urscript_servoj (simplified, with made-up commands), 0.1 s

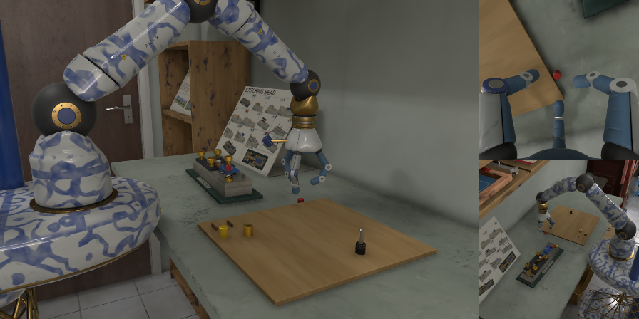R joints 0 44 -1 86 2 50 -38, 592 -8 51, 0 1 -100, 80 59 0, 54, tips 0 -43 145, 28 16 134, -26 15 133. Torso joints 588. Base. Camera 39 -784 351, 42 87 -24, 90 -44 -1
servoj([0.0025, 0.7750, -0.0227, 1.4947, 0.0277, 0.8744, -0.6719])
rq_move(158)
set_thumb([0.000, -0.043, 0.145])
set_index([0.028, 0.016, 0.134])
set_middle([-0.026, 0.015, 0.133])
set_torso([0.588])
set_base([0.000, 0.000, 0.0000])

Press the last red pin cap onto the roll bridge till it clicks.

servoj([-0.0026, 0.7781, -0.0327, 1.5046, 0.0374, 0.8616, -0.6368])
rq_move(189)
set_thumb([0.000, -0.031, 0.132])
set_index([0.019, 0.011, 0.132])
set_middle([-0.021, 0.012, 0.132])
